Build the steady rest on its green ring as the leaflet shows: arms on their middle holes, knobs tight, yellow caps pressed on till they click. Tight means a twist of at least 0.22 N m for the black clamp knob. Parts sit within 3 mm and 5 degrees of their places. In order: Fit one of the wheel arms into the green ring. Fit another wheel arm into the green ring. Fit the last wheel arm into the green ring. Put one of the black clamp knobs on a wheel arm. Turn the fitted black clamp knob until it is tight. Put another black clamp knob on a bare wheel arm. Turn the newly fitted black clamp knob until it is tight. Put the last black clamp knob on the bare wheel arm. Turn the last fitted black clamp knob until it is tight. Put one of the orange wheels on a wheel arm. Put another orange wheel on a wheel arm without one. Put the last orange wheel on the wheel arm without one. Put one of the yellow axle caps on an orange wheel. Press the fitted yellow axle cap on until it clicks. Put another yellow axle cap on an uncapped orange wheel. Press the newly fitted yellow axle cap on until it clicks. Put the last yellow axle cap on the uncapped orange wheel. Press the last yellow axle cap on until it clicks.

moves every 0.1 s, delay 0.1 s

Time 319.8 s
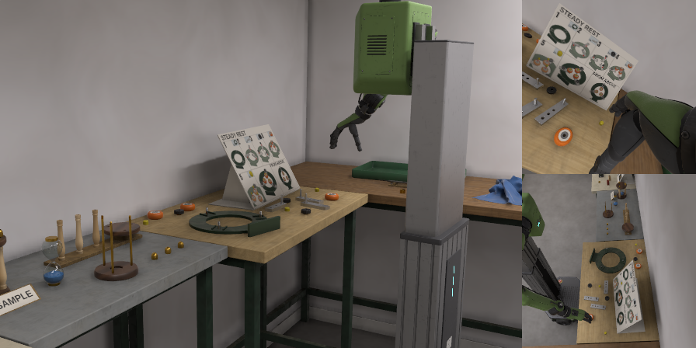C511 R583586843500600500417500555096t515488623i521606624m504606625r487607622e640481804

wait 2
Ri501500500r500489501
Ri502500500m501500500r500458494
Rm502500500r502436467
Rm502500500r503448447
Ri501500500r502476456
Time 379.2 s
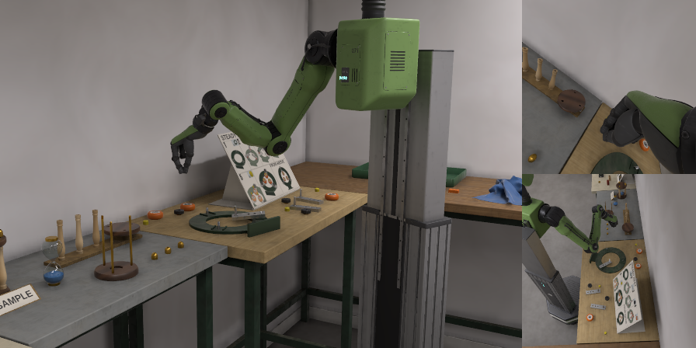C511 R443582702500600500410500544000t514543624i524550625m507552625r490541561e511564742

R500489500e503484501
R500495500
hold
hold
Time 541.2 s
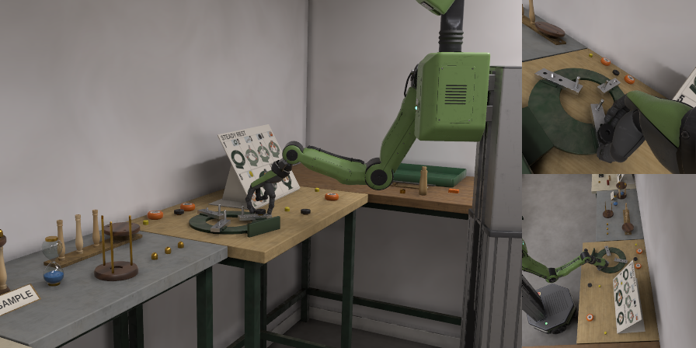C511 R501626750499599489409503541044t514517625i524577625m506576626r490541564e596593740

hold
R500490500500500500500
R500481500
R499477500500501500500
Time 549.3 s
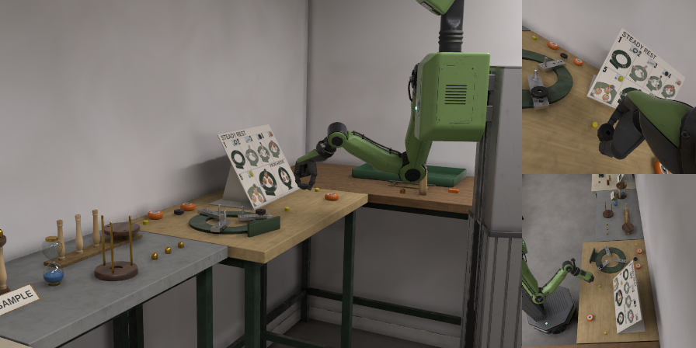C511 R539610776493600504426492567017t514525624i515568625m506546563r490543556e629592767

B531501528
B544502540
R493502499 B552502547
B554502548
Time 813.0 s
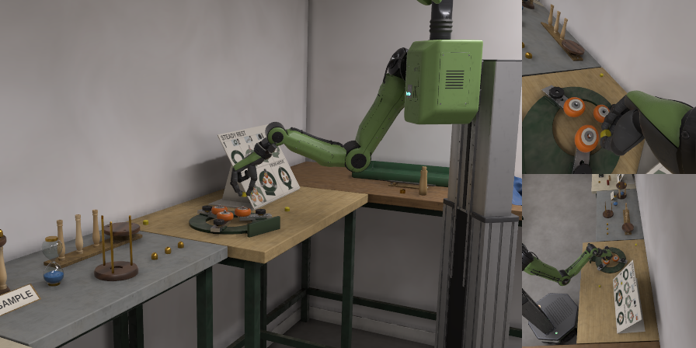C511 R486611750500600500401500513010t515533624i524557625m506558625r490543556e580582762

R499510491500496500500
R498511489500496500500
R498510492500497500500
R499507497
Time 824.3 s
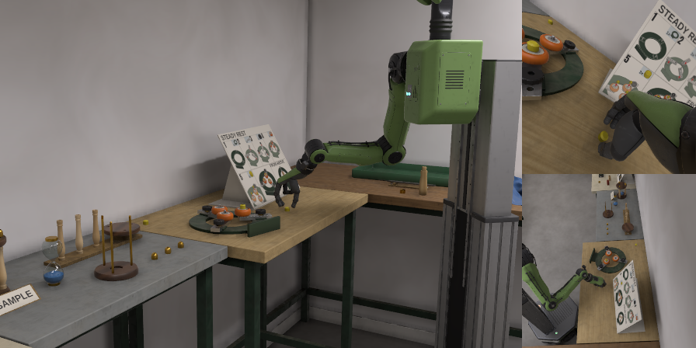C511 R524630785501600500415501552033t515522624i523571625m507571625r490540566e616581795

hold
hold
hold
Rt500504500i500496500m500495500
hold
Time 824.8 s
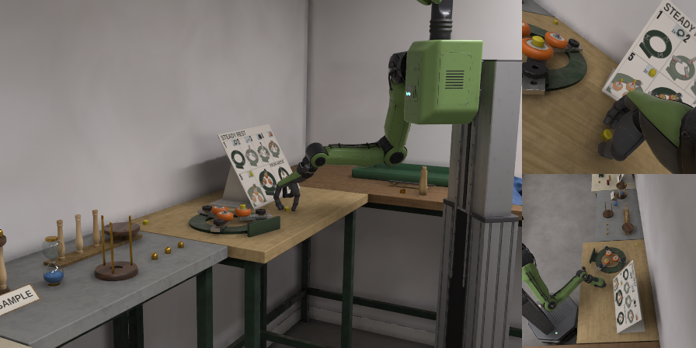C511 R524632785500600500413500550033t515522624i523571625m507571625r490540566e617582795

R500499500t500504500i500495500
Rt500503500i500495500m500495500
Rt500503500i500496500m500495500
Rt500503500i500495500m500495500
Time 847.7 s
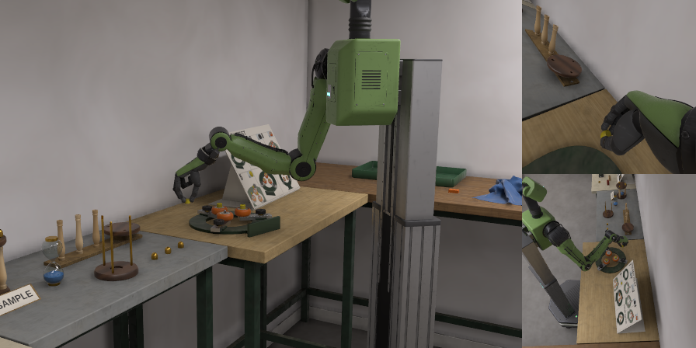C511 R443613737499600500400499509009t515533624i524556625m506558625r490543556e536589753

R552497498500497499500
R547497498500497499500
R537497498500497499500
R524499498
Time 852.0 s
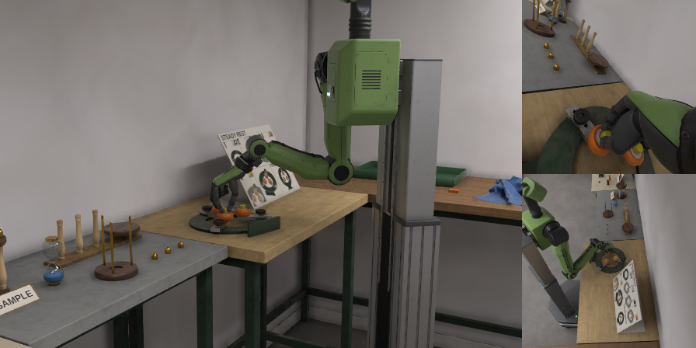C511 R471620730499600500400499494009t515532624i524556625m506558625r490543556e564592752

Rt500498500i500502500m500503500
Rt500497500i500504500m500504500
Rt500495500i500508500m500507500r500500501
Rt500495500i500509500m500507500r500499505
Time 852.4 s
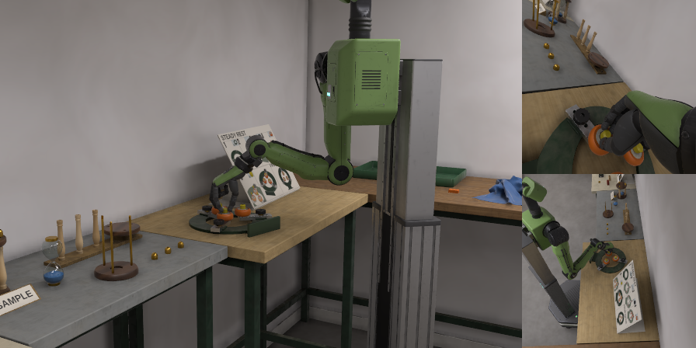C511 R471620730499600500400499494014t515530625i524558625m506561625r490543556e564592752

Rt500498500r500497506
Rr500498507
Rr500499505
Rm501500500r500500504
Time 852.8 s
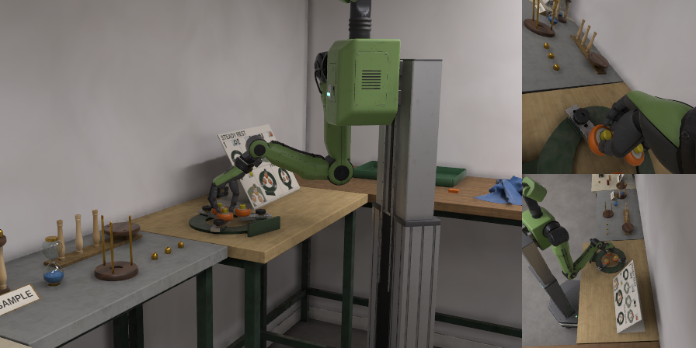C511 R471620730499600500400499494026t515526625i524567625m506567625r490540562e564592752

hold
hold
R500496500
R500492500500501499500
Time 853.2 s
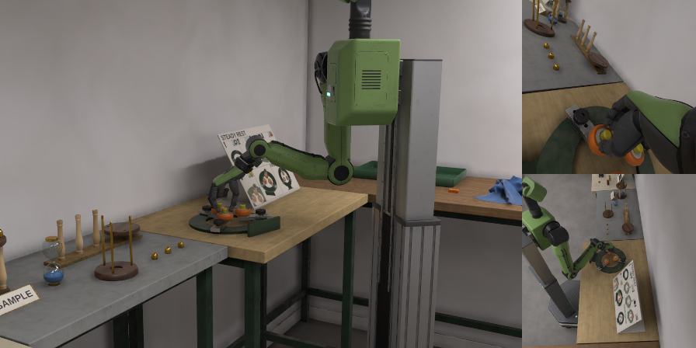C511 R471620730499600500400499494026t515526625i524567625m507567625r490540566e564592752

R500490501
R501491501500501500500
R501494501
hold
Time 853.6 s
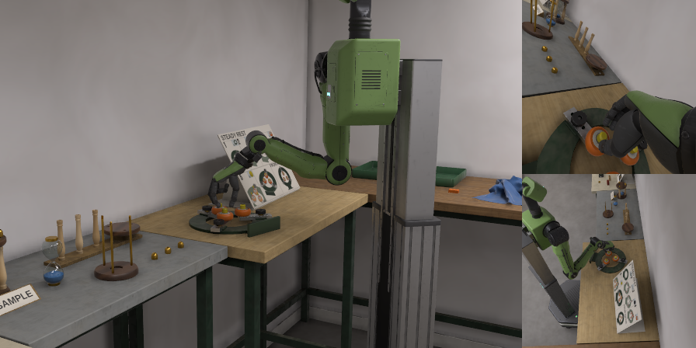C511 R472616731500600500400500495026t515526625i524567625m507567625r490540566e562592753

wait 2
Rt500506500i500496500m500495500
hold
Rt500506500i500496500m500495500
Rt500506500i500495500m500494500
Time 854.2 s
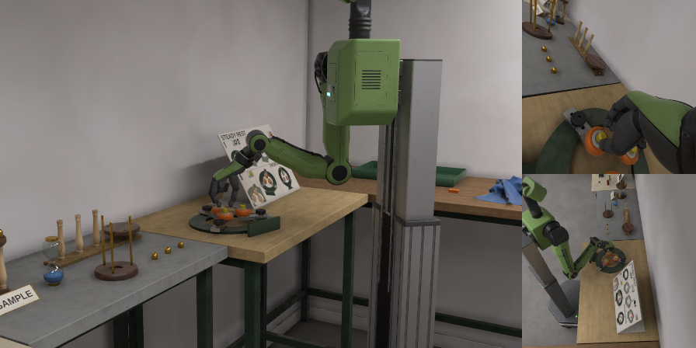C511 R472616731500600500400500495021t515529625i524565625m507565626r490540566e562592753

Rt500505500m500495500
Rt500505500i500495500m500494500
Rt500506500i500495500m500494500
Rt500505500i500495500m500494500
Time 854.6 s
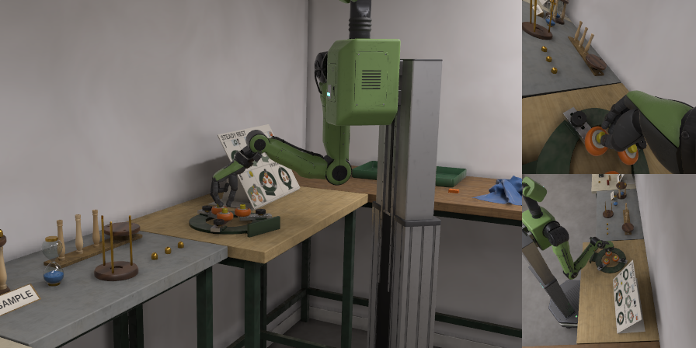C511 R472616731500600500400500495008t515536625i524560625m507559626r490540566e562592753

Rt500506500i500495500m500494500
Ri499495500
Rt500504499i499499500m500498499
Rt500508497i499497499m499496498r500500499
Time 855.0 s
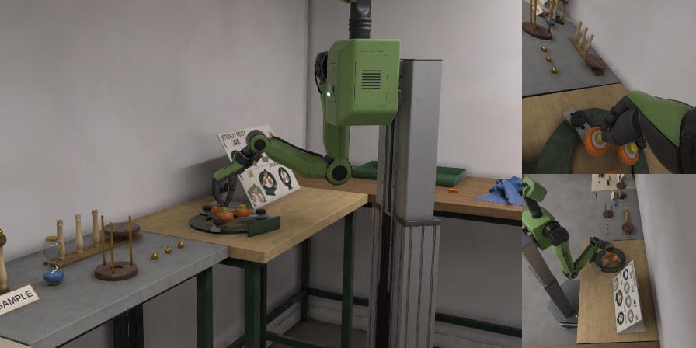C511 R472616731500600500400500495000t515542625i524553626m507552626r490540566e562592753

Rt500507498r500500497
Rt500505498
Rr500500497
R499501500r500501498
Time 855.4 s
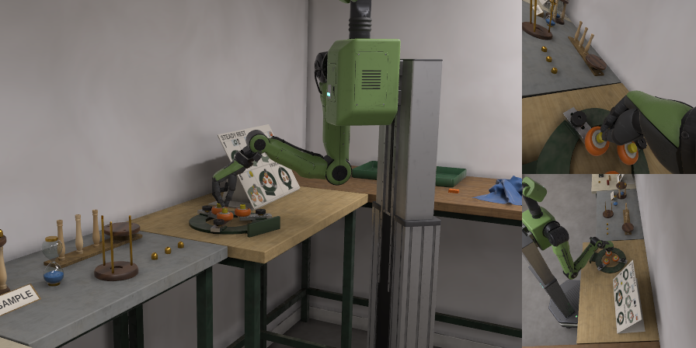C511 R472616731500600500400500495000t515543625i524553625m506551626r490540563e562592753

R496501499r500501498
R496502499m500498499
R498505500
R500506501
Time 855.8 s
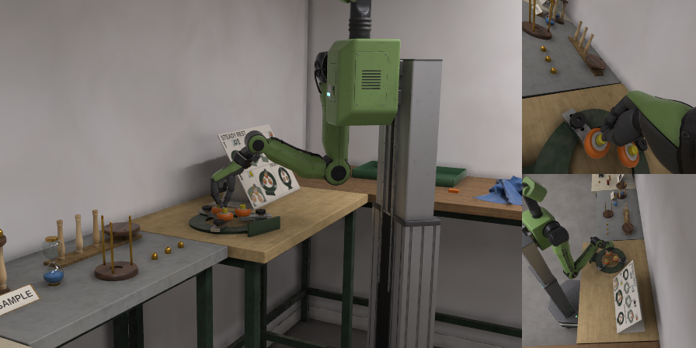C511 R471616731500600500400500495000t515543624i524552625m506551626r490541561e561592752

R501506501
R500508501t501510497i499496499m500495498
R500510501t501515495i498494498m499493496r500501498
Ri498494497m499492496r500501497
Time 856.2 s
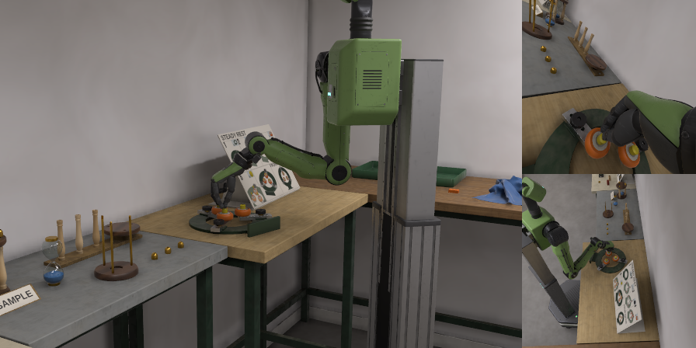C511 R471617730499600500400499495000t515544624i524552625m506551626r490541561e562592752

Rt501511496i499496498m499494497
R499510502t501507498i500498499m500496498
Rr500500501
Rr500499502
R499511502t501506498i499497499
R499513503t501507497
R499514503t501508497i499496499m500495498
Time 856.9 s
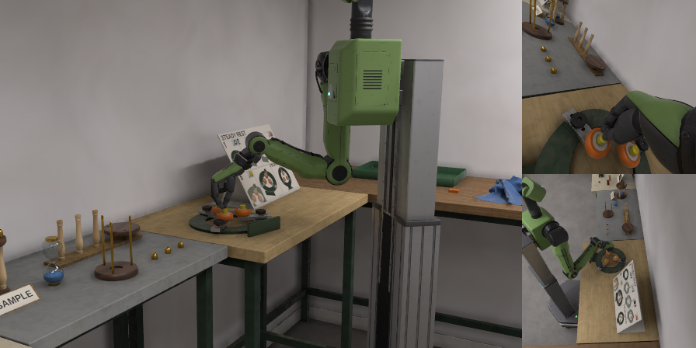C511 R471617730499600500400499495000t515544624i524553625m506551626r490541560e562592752

R500515504t501510496i499495498m500494497r500501499
R499515504t501508498i499496499m500495498
Rt501507498i499497499
Rr500500501
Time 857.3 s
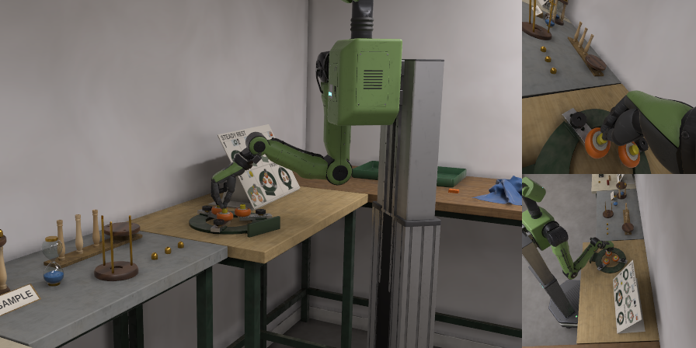C511 R471617730498600500400498495000t515544624i524552625m506551626r490542559e562592753

Rr500499501
hold
R499516503
R499517504
R499518504
R499519504
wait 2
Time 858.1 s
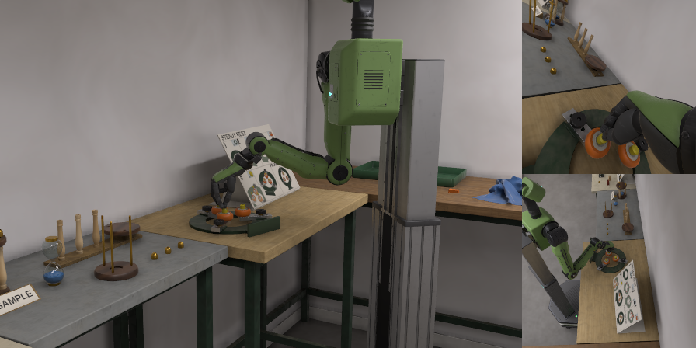C511 R471617730498600500400498495000t515545624i523553626m506551626r490541560e562592753

R499517504
R499514503
R499511502
R500507502
R500502501
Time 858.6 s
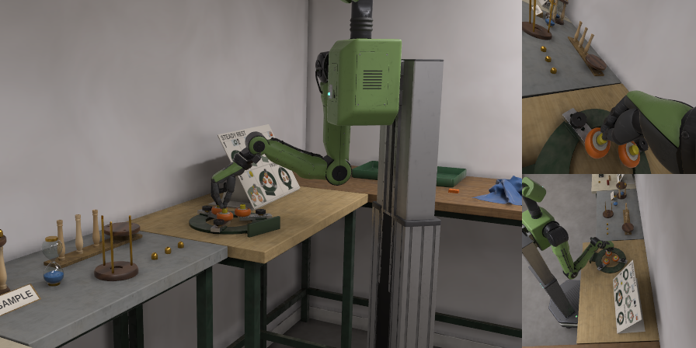C511 R471617730499600500400499495000t515544624i523553626m506551626r490541560e562592752

R500499500
R500498501t500504498i500498499m500497498
R500497503500501500500t500505498m500497498r500500501
R500498503t500507498i499497499m499496498
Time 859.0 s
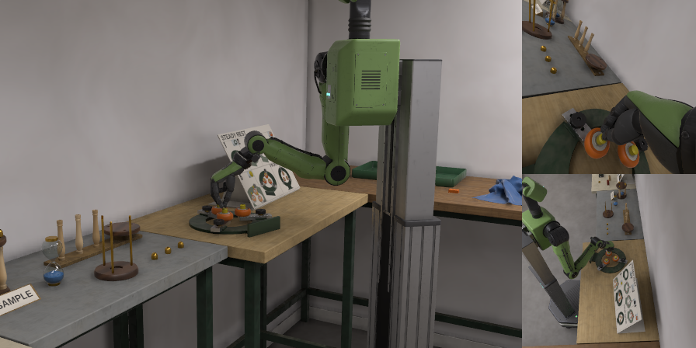C511 R471616731500600500400500495000t515544624i524552625m507551626r490541560e561592752

Rt501511496i499495498m499494497r499500500
Rt501512496r500501498
Rt501511496i499495498
Rt501512496i498495498m499493497r500501498
Rt500508497i499496499m500495498r500501497
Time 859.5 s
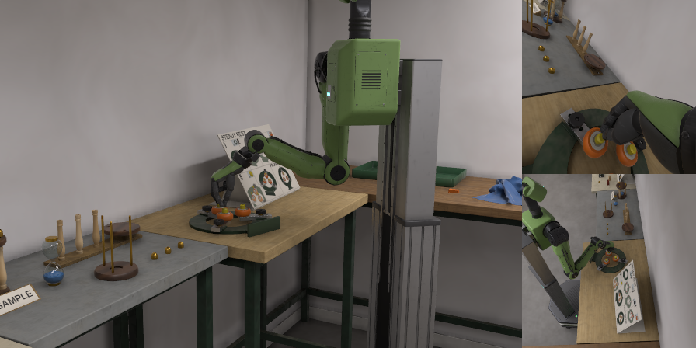C511 R470616731500600500400500496000t515545624i524552625m506551626r490542559e561592753

Rt500502499i499499500m500498499r500500498
R500503501t500501499i500499500m500499499r500499501
R500506501r500499504
R500506501i500499499r500499504
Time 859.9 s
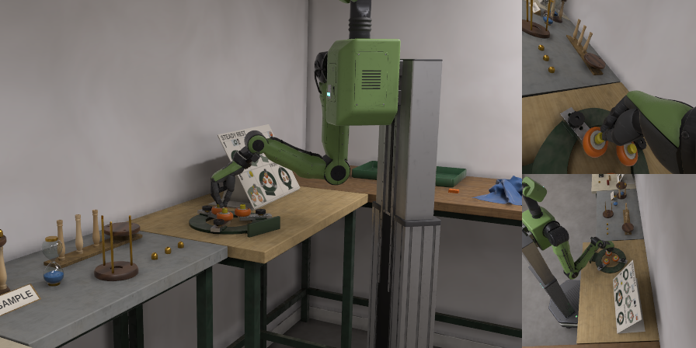C511 R471617732500600500400500496000t515543624i524553626m506551626r490542558e561592753

R500507501t501506498i499497499m500497499
R500509501t501511496i499495498m499494497r500499500
R500510502t501510496m499495497r500501497
R499511502t502513494i498494497m499493496r500501497
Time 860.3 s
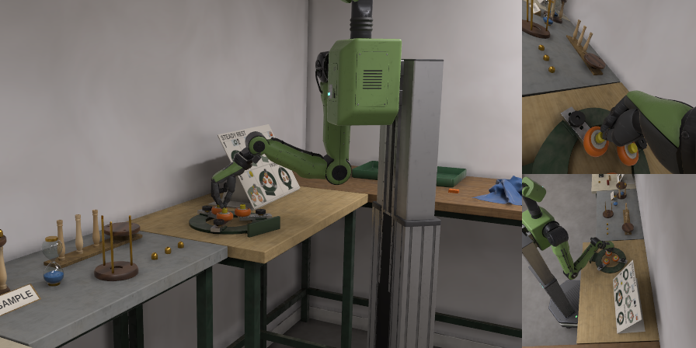C511 R471617731499600500400499496000t515545624i524552625m505551625r490541561e562592753

Rt502512495m500494497
Rr500501498
Rt502511495r500501498
Ri499494498
R498511502i499495498m500495497
R498512502
R498513503t502510495i499495498
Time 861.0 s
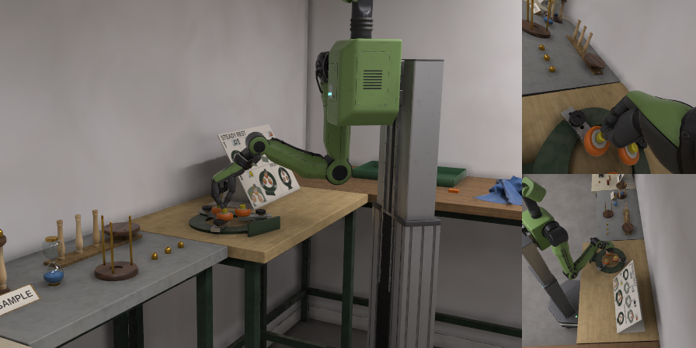C511 R471617731499600500400499496000t515545623i524552625m505550625r490543556e562592753

R498514503m500496498
Rt502510496i499496498
hold
hold
R497515503t502511497i499495499m500495498
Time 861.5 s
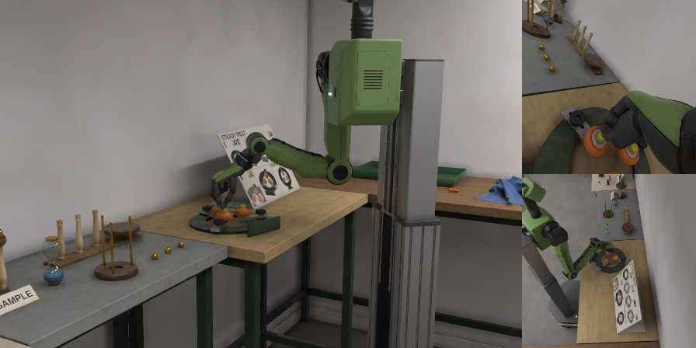C511 R471617731499600500400499496000t515546622i524552624m504550625r490543556e562592753

R498516503
R498517503i499495498
Rm501494497
Ri498495498
Rt502511496
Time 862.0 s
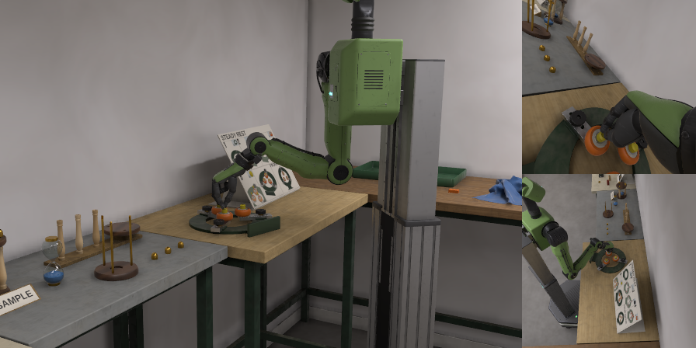C511 R471617731498600500400498496000t514547622i524552625m504550625r490543556e562592753

Rt502511497i498494498
R498516503
hold
R499515503t502511496
R500515503
Rt502509496i498494498
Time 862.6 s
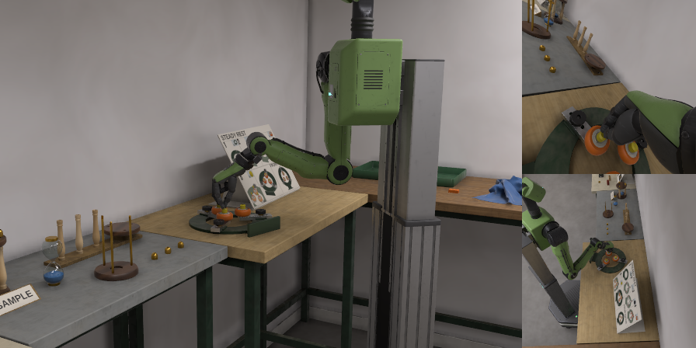C511 R471617731499600500400499496000t515548623i524552625m505551625r490543556e562592753

Rm500494497
hold
Rt502509496
R499513503
R499509502t502510497i498493497m501493496
R499504502t501507498i499494497m501494497
